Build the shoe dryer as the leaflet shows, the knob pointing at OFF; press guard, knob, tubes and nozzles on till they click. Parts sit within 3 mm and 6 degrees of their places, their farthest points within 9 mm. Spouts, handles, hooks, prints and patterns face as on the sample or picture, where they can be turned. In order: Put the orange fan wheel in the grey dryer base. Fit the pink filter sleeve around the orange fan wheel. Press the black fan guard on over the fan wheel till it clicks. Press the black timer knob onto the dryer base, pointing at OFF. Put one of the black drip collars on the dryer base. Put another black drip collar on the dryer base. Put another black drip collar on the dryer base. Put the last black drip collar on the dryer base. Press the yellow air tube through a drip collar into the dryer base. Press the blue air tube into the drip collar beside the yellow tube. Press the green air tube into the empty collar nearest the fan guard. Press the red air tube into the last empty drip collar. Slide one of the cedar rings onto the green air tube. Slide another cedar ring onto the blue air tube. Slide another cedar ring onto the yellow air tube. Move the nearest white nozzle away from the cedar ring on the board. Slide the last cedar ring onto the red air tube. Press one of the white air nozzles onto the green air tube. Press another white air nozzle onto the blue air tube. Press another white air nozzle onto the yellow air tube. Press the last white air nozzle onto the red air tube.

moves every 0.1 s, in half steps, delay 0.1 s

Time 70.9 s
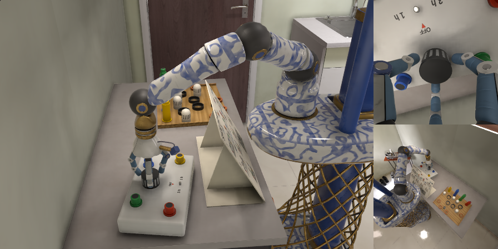C530 R467664453500600500420499440063t500461646i534520646m466519646e539564463

R500484500
R501466502
R501442508
R501424519
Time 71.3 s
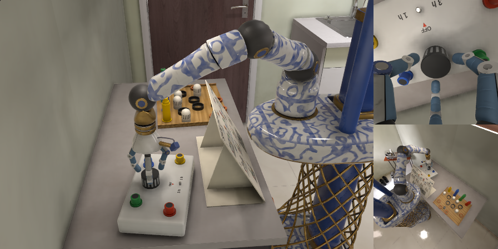C530 R467659453500600500420499440064t500460646i535520646m466520646e541563463

R502420542
R503426570502502499500
R504442591502504499500e512456534
R506460601500506500500e508462536
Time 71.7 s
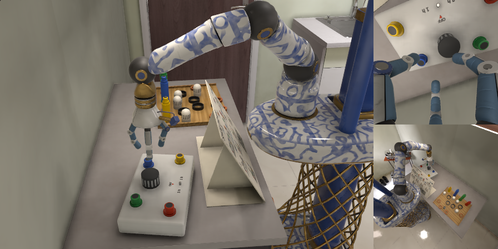C530 R468643464499600500420499440064t500460646i535520646m466520646e544553469

R504474606500508500500e501468539
R504482611500508500500e494474539
R506490610501508497500
R506494612502510499500
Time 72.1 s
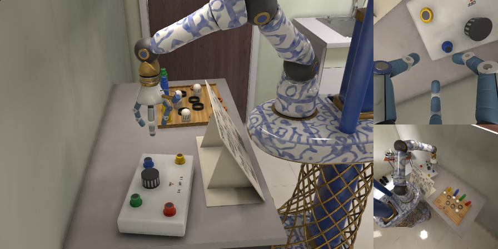C530 R468638487499600499417498445064t500460646i535520646m466520646e544545477

R508498611500510500500
R512500610500508500500e485490538
R516500610502508499500
R520500608502510499500
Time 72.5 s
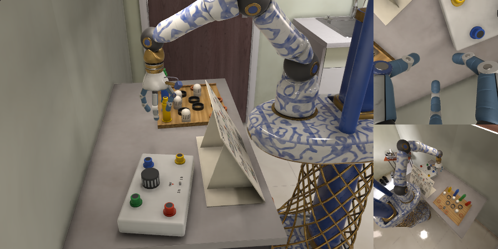C530 R470638510499600499413499450064t500460646i535520646m466520646e542542486

R526500608500510500500
R532500606500508500500
R538500603502508499500e493492537
R541498602502510499500e495494535
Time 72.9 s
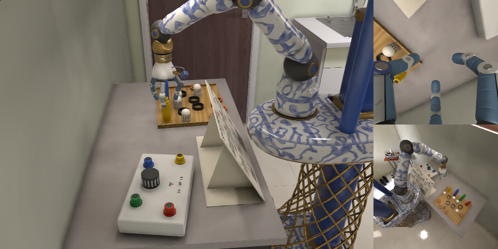C530 R476638533499600499410498456064t500460646i535520646m466520646e540539496

R547498600500510500500e497492540
R552500597500508500500
R557500593502508499500
R560500590501510497500
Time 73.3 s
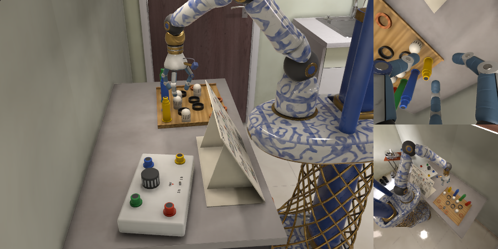C530 R486638555498600499407498462064t500460646i535520646m466520646e539537505

R567500590501510497500
R568500587500510500500e502494542
R571504585500508500500e500498543
R571510584502508499500
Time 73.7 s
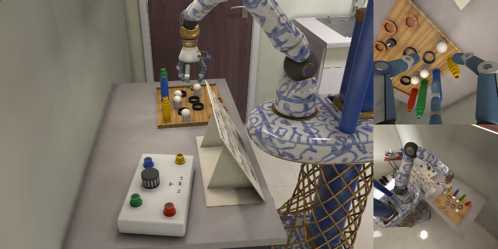C530 R500638574498600499405498469064t500460646i535520646m466520646e540535514

R570520582502510499500
R567530581500510500500
R563546576500508500500
R557562567501506497500
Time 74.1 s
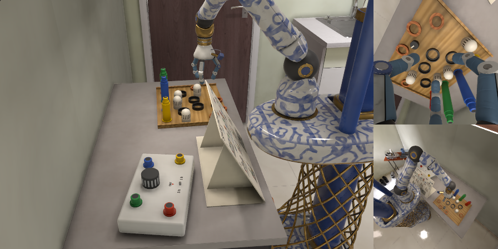C530 R514643592498600499403498475064t500460646i535520646m466520646e539536526

R548578554502504499500e470542560
R537588543
R524592527502502499500
R512584514
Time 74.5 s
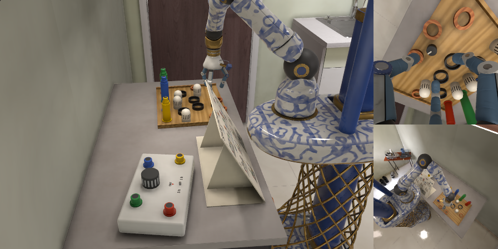C530 R524661603499600499403499478064t500460646i535520646m466520646e534545539

R504562505
R501540502
R500518500
R500504500
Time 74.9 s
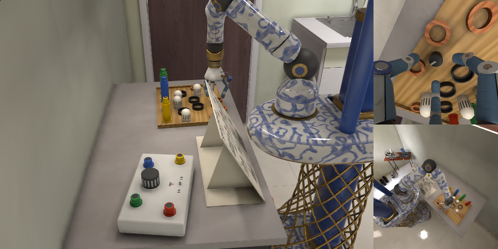C530 R525673604499600499402499478064t500460646i535520646m466520646e530552547

hold
hold
R500508500t500502500i498499500m502499500
R500518500t500508500i494496500m507496500e491512504
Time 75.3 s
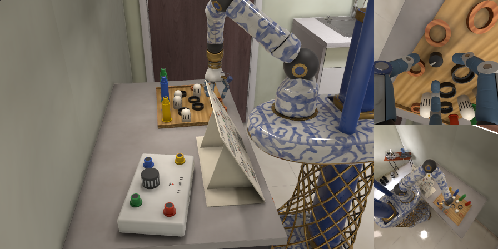C530 R525673604499600500402499478064t500460646i535520646m466520646e530552547

R500524500t500511500i490494500m510494500e490518506
R500526500500502500500t500501500i499499500m501500500
R500520500t500507498i490494497m510494497
R500514500t500501500i499499500m502499500
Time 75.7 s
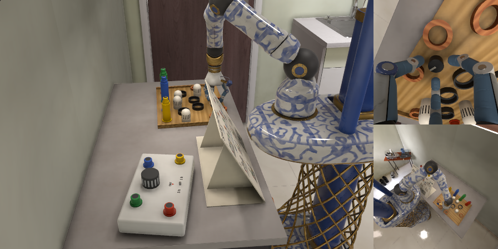C530 R525678604499600499402499479049t500468646i529517646m472516646e528555549

R500508500t500503501i497498501m503498501
Rt500499501i500500501m500500501
Rt500512496i485491494m515492494
Rt500502500i499499500m501500500
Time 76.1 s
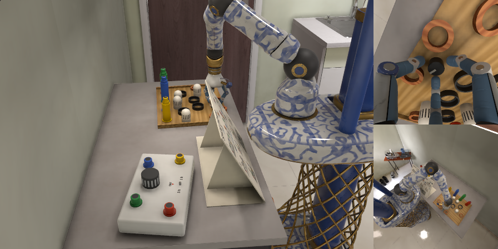C530 R525680604499600499402499479042t500470646i525515646m476514646e528557550

Rt500505499i494497498m506496498
Rt500511496i486492494m514492493
Rt500525487i471483481m529483480
Rt500527485i469482477m531482477
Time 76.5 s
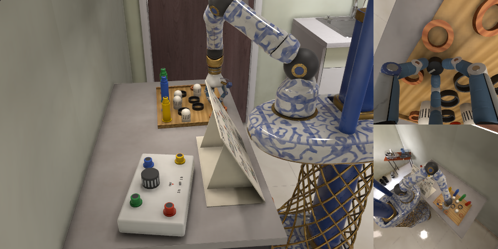C530 R525680604499600500402499479025t500478645i517510644m484509643e528557550

R500498500i470483478
R500484500m529484479
R499466498
R497442497500498500500i471482478
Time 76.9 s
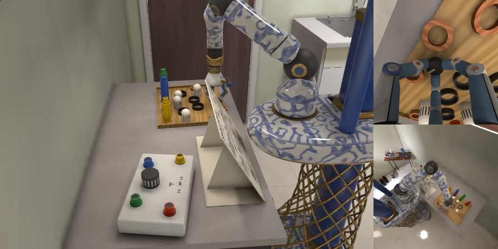C530 R525677604499600500402499479023t500479644i516510643m485509643e528556549

R493422492500496500500
R488406486500490500500e521450451
R479402476500486500500
R465406462500482500500
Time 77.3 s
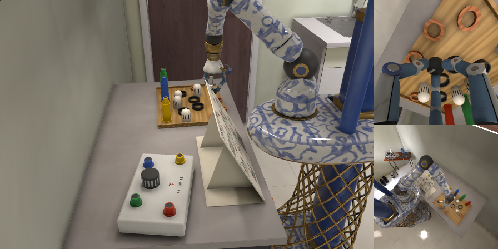C530 R523660602498600500403499474023t500479644i516510643m485509643e533547541

R454416452499476498500
R443432439499472498500
R434448432497468499500
R429466425498466501500e510488451
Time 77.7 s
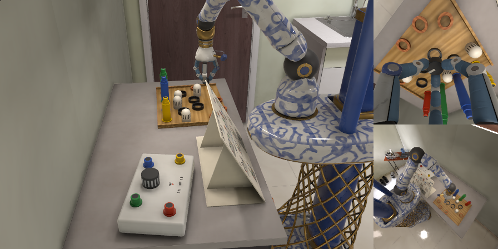C530 R513644590499600500410499457023t500479644i516510643m485509643e539537529

R425480422500466500500
R425494420500466500500
R425502420498466501500
R428508419498466501500
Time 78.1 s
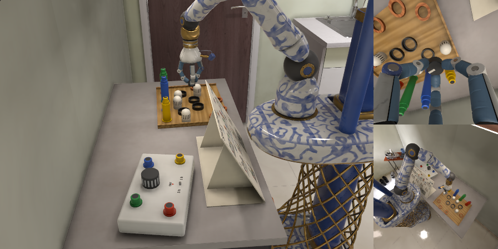C530 R497640574499600500423499436023t500479644i516510643m485509643e540535519

R431510416500466500500
R436512412500466500500
R441512407498464501500e489512461
R448512404498464501500
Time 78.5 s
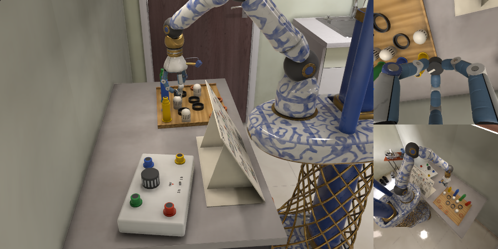C530 R483642555500600499442500419023t500479644i516510643m485509643e538538512

R456512401501466502500
R465514398501468502500
R475514396498466501500i471481478
R482512393498466501500e508504460
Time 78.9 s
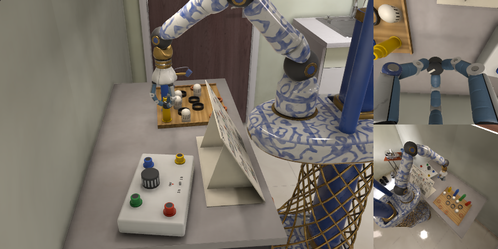C530 R474645533500600500464500407023t500479644i516510643m485509643e537540504

R491512392498466501500e512502456
R501512390500466500500
R508512391500466500500
R515510394500466500500
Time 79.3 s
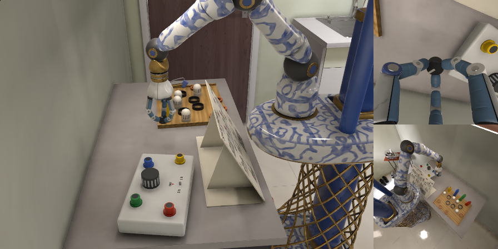C530 R473648510500600500489500401023t500479644i517510643m485509643e539540495

R524510395498466501500
R529512396498468501500e526498463
R529512396500470500500
R531514395500472500500
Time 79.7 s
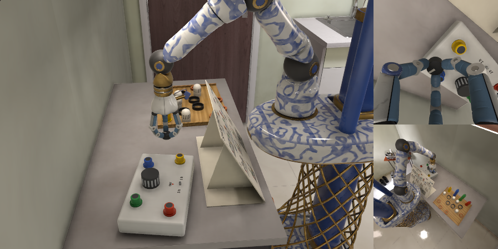C530 R479650488500600499513499401023t500479644i517510643m485509643e544539488

R531514397498476501500
R531518397497484499500
R530520397499488498500e515516453
R527524407e515520453
